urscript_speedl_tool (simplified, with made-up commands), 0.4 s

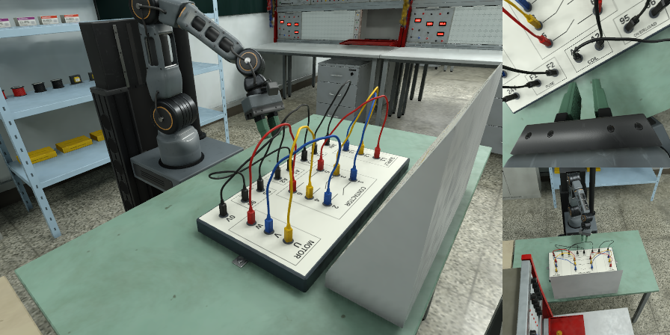R 37 309 789, 24 88 -41, -87 0 -50, 22. Base. Camera 431, -2 46 89, 100 5 0

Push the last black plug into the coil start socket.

speedl(in_tool([-0.054, 0.048, -0.150, 0.01, -0.44, 0.00]), a=5)
rq_move(93)
set_base([0.000, 0.000, 0.000])
